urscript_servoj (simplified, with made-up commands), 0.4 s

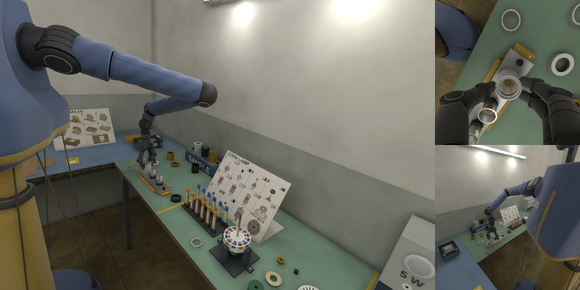R joints 45 74 -78 124 -69 -27 159, 448 -446 80, 0 -1 -100, 90 -44 1, 42, tips 0 -33 176, 15 32 178, -15 32 177. Torso joints 888. Base. Camera -833 -720 730, 93 -12 -36, -9 -99 10
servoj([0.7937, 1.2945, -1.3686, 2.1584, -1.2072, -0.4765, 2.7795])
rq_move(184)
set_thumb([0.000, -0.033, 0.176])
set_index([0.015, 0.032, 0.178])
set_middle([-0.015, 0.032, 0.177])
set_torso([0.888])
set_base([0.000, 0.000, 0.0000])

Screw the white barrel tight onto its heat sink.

servoj([0.7918, 1.2943, -1.3688, 2.1558, -1.2041, -0.4730, 2.7776])
rq_move(174)
set_thumb([0.000, -0.036, 0.176])
set_index([0.015, 0.036, 0.178])
set_middle([-0.015, 0.035, 0.177])
set_base([0.000, 0.000, -0.0001])
